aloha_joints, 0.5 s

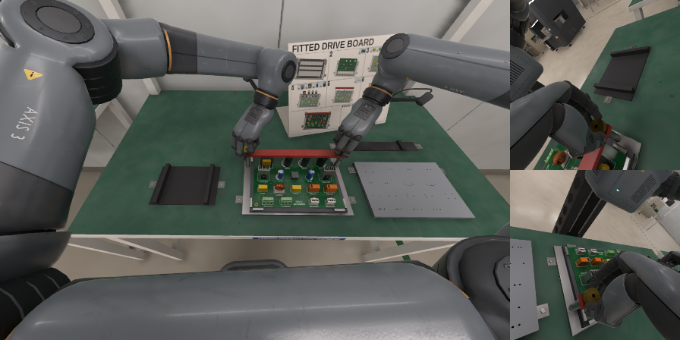R joints 75 89 -74 107 137 -90 -100, 446 -295 85, 0 -1 -100, -66 75 0, 18, tips 15 30 123, 25 66 124, 6 63 123, -13 40 61. L joints 106 27 -105 71 -52 105 15, 462 4 86, 1 0 -100, 77 -64 1, 19, tips 16 -29 123, 25 -65 124, 6 -64 124, -13 -40 61. Torso joints 545. Base. Head -3 56. Camera 122 -4 475, 55 -3 -83, -5 -100 0
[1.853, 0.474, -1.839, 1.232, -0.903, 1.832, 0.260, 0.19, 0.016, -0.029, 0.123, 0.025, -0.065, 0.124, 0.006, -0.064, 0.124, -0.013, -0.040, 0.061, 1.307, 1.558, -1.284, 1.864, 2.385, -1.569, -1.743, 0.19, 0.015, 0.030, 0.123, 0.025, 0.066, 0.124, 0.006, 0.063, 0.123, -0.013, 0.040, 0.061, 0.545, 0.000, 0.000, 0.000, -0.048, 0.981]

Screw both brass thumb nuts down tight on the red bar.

[1.981, 0.475, -1.824, 1.474, -1.271, 1.770, -0.347, 0.05, 0.017, -0.033, 0.122, 0.025, -0.064, 0.124, 0.006, -0.062, 0.123, -0.013, -0.040, 0.059, 1.227, 1.883, -1.284, 2.143, 2.365, -0.972, -1.056, 0.05, 0.016, 0.034, 0.122, 0.025, 0.065, 0.124, 0.006, 0.061, 0.123, -0.013, 0.040, 0.059, 0.545, 0.000, 0.000, 0.000, -0.048, 0.981]
